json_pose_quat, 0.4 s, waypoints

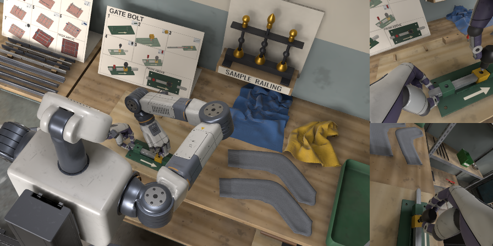R 419 -74 100, 1 0 -100, -45 -89 0, 23, tips 16 28 124, 24 67 126, 7 66 125, -10 43 56, -22 42 51. L 418 52 35, -2 -47 -88, -100 4 0, 2, tips 15 -35 123, 16 -59 124, 7 -45 62, -10 -43 56, -22 -41 51. Base. Camera -415 -456 1565, 55 19 -82, 41 -91 6
{"right": {"position": [0.419, -0.074, 0.100], "rotation": [0.001, 0.973, -0.229, 0.005], "gripper": 0.023, "thumb": [0.016, 0.028, 0.124], "index": [0.024, 0.067, 0.126], "middle": [0.007, 0.066, 0.125], "ring": [-0.010, 0.043, 0.056], "little": [-0.022, 0.042, 0.051]}, "left": {"position": [0.418, 0.052, 0.035], "rotation": [0.172, 0.671, -0.701, 0.168], "gripper": 0.002, "thumb": [0.015, -0.035, 0.123], "index": [0.016, -0.059, 0.124], "middle": [0.007, -0.045, 0.062], "ring": [-0.010, -0.043, 0.056], "little": [-0.022, -0.041, 0.051]}, "base": [0.000, 0.000, 0.000]}

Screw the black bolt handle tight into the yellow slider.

{"right": {"position": [0.419, -0.073, 0.095], "rotation": [0.001, 0.973, -0.230, 0.005], "gripper": 0.008, "thumb": [0.018, 0.048, 0.118], "index": [0.022, 0.055, 0.122], "middle": [0.006, 0.058, 0.122]}, "left": {"position": [0.418, 0.051, 0.035], "rotation": [0.173, 0.671, -0.701, 0.168], "gripper": 0.000, "thumb": [0.018, -0.070, 0.104], "index": [0.022, -0.028, 0.106], "middle": [0.007, -0.045, 0.063], "little": [-0.021, -0.041, 0.051]}}
